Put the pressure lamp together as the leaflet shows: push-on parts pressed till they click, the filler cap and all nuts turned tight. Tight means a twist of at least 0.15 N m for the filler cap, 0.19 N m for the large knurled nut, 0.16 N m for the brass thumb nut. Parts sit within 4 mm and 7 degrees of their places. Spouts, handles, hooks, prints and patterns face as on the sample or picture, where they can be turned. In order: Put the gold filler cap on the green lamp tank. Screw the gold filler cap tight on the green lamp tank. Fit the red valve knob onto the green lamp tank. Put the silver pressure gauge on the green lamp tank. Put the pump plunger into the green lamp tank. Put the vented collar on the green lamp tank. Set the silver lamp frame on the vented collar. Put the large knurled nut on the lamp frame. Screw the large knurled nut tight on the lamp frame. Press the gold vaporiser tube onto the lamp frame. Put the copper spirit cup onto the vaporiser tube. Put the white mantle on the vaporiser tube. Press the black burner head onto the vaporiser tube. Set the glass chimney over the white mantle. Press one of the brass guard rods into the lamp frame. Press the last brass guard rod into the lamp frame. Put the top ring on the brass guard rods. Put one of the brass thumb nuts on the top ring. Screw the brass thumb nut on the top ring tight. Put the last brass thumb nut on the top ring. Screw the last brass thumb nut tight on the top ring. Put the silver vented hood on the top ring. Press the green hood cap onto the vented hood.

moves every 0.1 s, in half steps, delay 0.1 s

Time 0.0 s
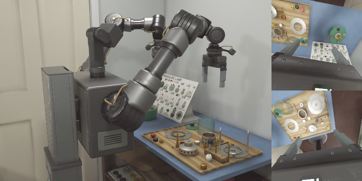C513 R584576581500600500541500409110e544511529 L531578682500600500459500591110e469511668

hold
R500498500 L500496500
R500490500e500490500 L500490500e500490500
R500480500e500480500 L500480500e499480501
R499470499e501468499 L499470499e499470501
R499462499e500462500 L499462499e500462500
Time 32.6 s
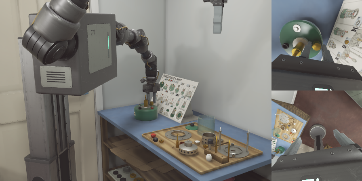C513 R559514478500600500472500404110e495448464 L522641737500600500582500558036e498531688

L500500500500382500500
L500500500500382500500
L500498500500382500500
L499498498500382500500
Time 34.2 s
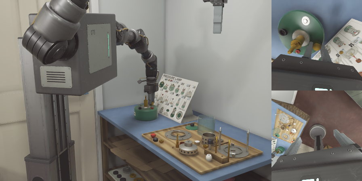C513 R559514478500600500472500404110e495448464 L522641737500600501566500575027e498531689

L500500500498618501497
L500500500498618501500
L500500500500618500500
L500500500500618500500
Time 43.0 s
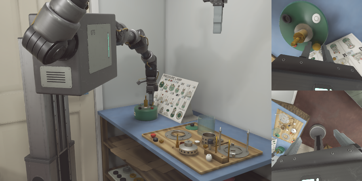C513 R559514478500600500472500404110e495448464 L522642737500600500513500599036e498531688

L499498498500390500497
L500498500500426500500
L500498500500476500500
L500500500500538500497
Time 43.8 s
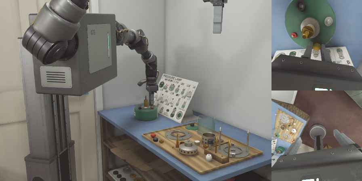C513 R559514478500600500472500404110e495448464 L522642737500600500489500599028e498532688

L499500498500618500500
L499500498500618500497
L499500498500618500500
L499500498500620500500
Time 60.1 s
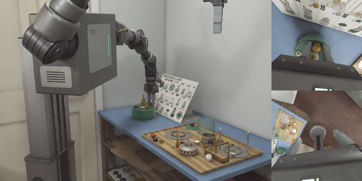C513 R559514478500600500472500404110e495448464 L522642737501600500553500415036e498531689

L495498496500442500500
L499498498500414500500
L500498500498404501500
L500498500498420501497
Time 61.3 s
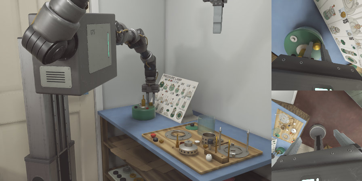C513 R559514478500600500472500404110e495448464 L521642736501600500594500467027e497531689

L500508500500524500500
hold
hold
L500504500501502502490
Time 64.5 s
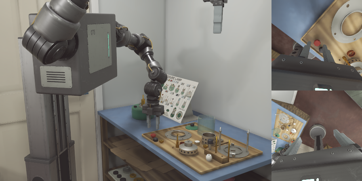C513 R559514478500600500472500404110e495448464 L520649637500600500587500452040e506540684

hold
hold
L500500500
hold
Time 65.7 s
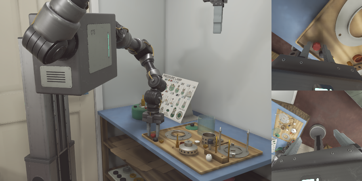C513 R559514478500600500472500404110e495448464 L519659636500600499588499452040e506546682

hold
L500500500500500500460
hold
hold
hold
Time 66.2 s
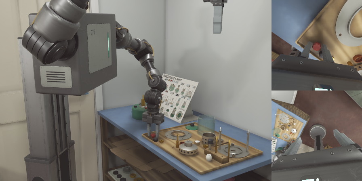C513 R559514478500600500472500404110e495448464 L519660636500600499587499452030e506547681

hold
hold
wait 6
L500482500
L499464503
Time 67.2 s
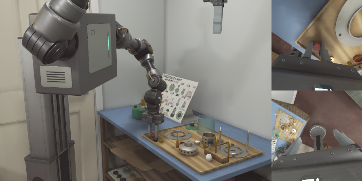C513 R559514478500600500472500404110e495448464 L519659636500600499587500452027e506547681

L497456518
L494460541
L494464574
L491470601
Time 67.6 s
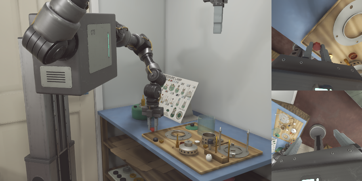C513 R559514478500600500472500404110e495448464 L519651642500600499587500452027e504539685

L490472621
L489470631
L488468634
L489468631500502500500
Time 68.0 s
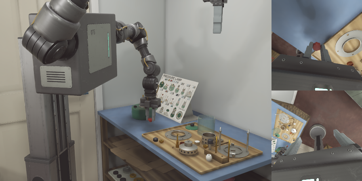C513 R559514478500600500472500404110e495448464 L517645667500600499588499452027e497522690

L487470632
L489470636
L489470631e485474502
L489470628
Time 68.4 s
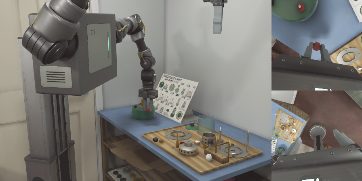C513 R559514478500600500472500404110e495448464 L514639694500600499587500451027e494511690

L491474611
L491482590
L493498558
L497512530
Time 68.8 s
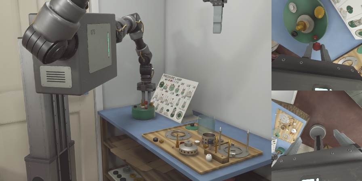C513 R559514478500600500472500404110e495448464 L513634716500600499587499451027e492509691

L499514510
L499506503
hold
hold
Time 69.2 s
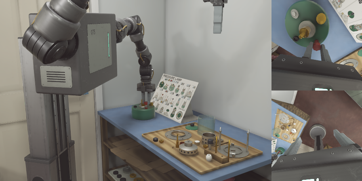C513 R559514478500600500472500404110e495448464 L512636718500600499587500451027e493512691

hold
hold
L500510500
L501520502
L500526500
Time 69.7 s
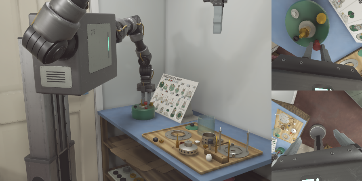C513 R559514478500600500472500404110e495448464 L512637718500600499587500451027e493512691

L500528500
L500530500
L500530500
L500532500
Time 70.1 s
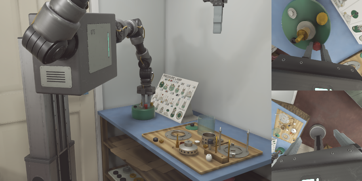C513 R559514478500600500472500404110e495448464 L512641718500600499587500451027e494516691

hold
hold
hold
hold
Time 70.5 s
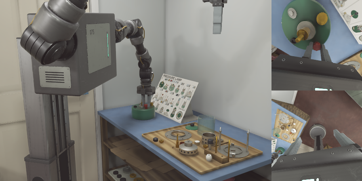C513 R559514477500600500472500404110e495448464 L512641718500600500587500451027e494517691

L500518500
L500506500
L500500500
L500498500
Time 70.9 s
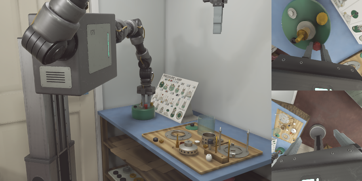C513 R559514478500600500472500404110e495448464 L512641718500600499587500451027e494516691

hold
hold
hold
hold
L500496500500502500511
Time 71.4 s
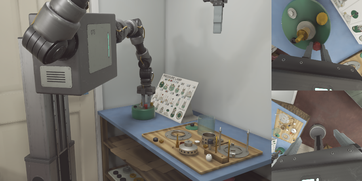C513 R559514478500600500472500404110e495448464 L512641718500600499587500451027e494516691

hold
L500496500500500500500
hold
L499498498
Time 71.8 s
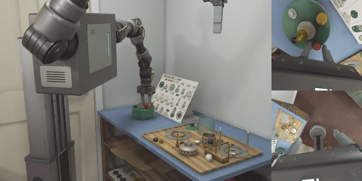C513 R559514478500600500472500404110e495448464 L512640718500600499587500450038e494515691

L499484498
L502466499
L502452496500502500500
L504450488500504500500
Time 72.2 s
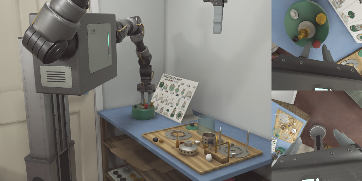C513 R559514478500600500472500404110e495448464 L513636718500600499587500450038e493512691

L516468469500506500500
L529494447500508500500
L546512422500510500500
L555520406500512500500
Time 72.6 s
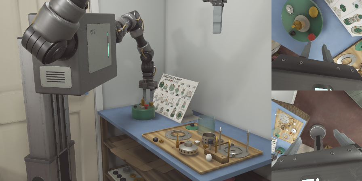C513 R559514478500600500472500404110e495448464 L517631711500600500584500446038e492506690

L561522393500514500500
L565520388500514500500
L565520388500514500500
L563520389500514500500
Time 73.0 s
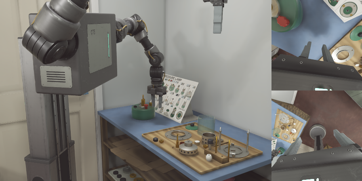C513 R559514478500600500472500404110e495448464 L530635689500600500579500438038e495512690

L565522388500514500500
L567522387500514500500
L565522388498514501500
L563520389500514500500
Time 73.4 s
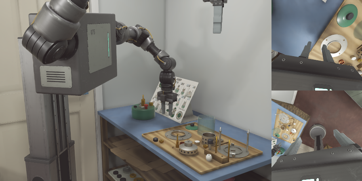C513 R559514478500600500472500404110e495448464 L543640666500600500572500431038e501526688

L564520386500514500500e563580454
L564520386500514500500e569578444
L565520388500514500500e571572436
L563522389500514500500
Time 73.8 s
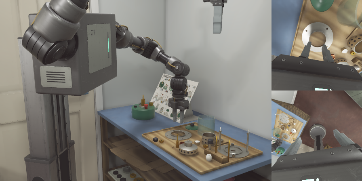C513 R559514478500600500472500404110e495448464 L556644643500600499565500424038e513543679

L563522389500514500500
L560522391500514500500
L554518404502512499500e565532418
L545516421502510499500e557518428
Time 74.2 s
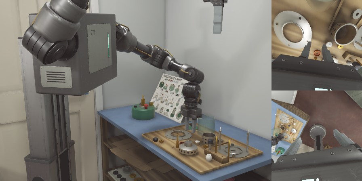C513 R559514478500600500472500404110e495448464 L569648621500600499557500418038e528556663

L532520448500508500500
L514526473
L504518491
hold
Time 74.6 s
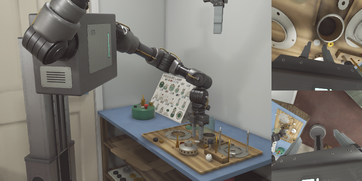C513 R559514478500600500472500404110e495448464 L574653611499600500553500415038e536560651

hold
hold
hold
L502512499
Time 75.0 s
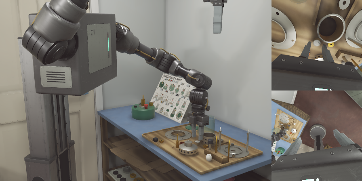C513 R559514478500600500472500404110e495448464 L574653611499600500553500415038e536560651

L502524499
L500530500502500499500
L499526503
L499518503
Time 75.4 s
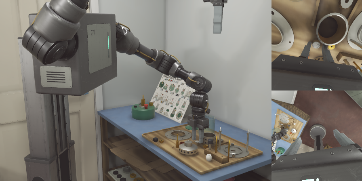C513 R559514478500600500472500404110e495448464 L575658611500600500553500415038e536562650

L500510500
hold
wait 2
L500500500500500500463
hold
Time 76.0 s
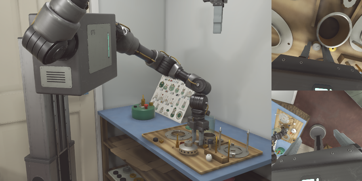C513 R559514478500600500472500404110e495448464 L575660611500600500553500415038e536563649

hold
hold
hold
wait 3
L500480500
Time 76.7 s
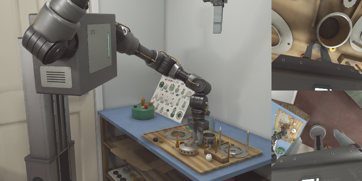C513 R559514478500600500472500404110e495448464 L575660611500600500553500415026e536563649

L498460501499496498500
L492452517499488498500
L478456537500482500500
L462462568499472503500
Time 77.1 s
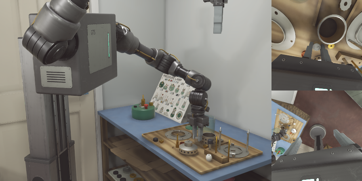C513 R559514478500600500472500404110e495448464 L574653612501600500556500417026e535560652

L449466592499464503500
L441466611500458500500
L439466615500458500500
L438464617500456500500
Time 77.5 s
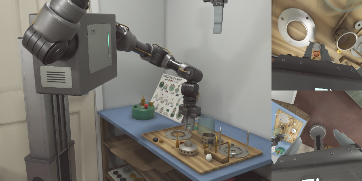C513 R559514478500600500472500404110e495449464 L565646629500600500574500433026e525553667

L437464616500456500500
L435464617500456500500
L435464617498456501500
L436464618498456501500
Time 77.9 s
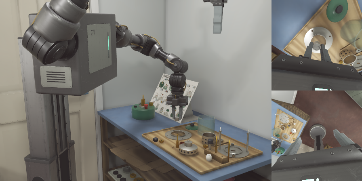C513 R559514478500600500472500404110e495448464 L552639653500600501591500459026e509537683

L436464618500456500500
L437466616500456500500
L438464617500456500500
L438464617500456500500
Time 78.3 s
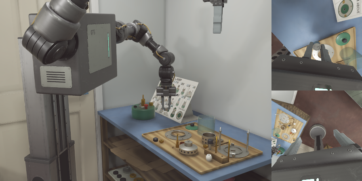C513 R559514478500600500472500404110e495448464 L537631680500600500600500494026e496513690

L436464618500456500500e461440505
L436464618500456500500
L436464618502456499500
L435466617501456502500
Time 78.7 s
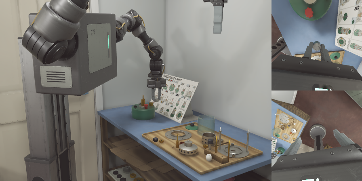C513 R559514478500600500472500404110e495448464 L526624702500600500598500521026e490504691

L437466616501456502500
L438468617501454502500
L440480614502454499500
L445510602502456499500
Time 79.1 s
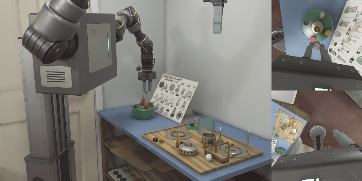C513 R559514478500600500472500404110e495448464 L513618726500600500586500551026e486501691

L455542579500460500500
L473572552501468502500
L487588529503476501500
L497578511502484499500
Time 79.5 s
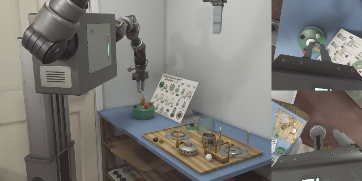C513 R559514478500600500472500404110e495448464 L503624743500600500568501573026e488513692

L501556502502490499500
L500532496
hold
hold
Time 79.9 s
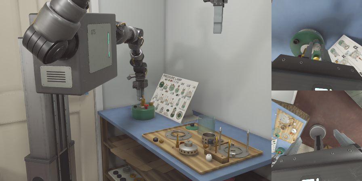C513 R559514478500600500472500404110e495448464 L503637745500600501562500578026e494528690

hold
hold
L499508503
L499516503500502500500
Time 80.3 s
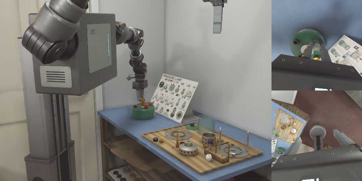C513 R559514478500600500472500404110e495448464 L503637744500600501562500578026e494527690

L497520499
L499520498
L500520500
L499526498
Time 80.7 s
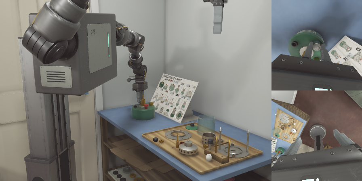C513 R559514478500600500472500404110e495448464 L503640745500600500563500578026e495534689

L500526500
L499534498
L499536498
hold
